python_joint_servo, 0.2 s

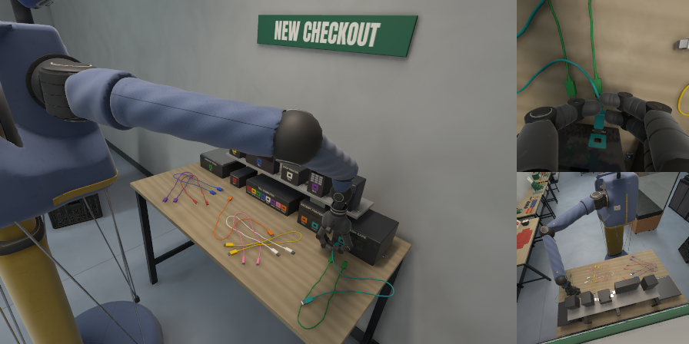R joints 87 67 -116 78 -59 1 11, 712 -742 39, 4 -5 -100, -1 100 -5, 0, tips 0 -14 159, 15 4 160, -15 13 161. Torso joints 830. Base. Camera -145 -1050 787, 68 58 -45, 67 -74 6
arm.servo_j([1.513, 1.176, -2.027, 1.355, -1.032, 0.021, 0.195])
arm.gripper.move(0.000)
arm.move_thumb(0.000, -0.014, 0.159)
arm.move_index(0.015, 0.004, 0.160)
arm.move_middle(-0.015, 0.013, 0.161)
torso.move(0.830)
base.move(0.000, 0.000, 0.000)

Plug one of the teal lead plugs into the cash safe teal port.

arm.servo_j([1.507, 1.187, -2.018, 1.381, -1.010, -0.023, 0.242])
arm.move_thumb(0.000, -0.011, 0.157)
arm.move_index(0.015, 0.002, 0.159)
arm.move_middle(-0.015, 0.009, 0.158)
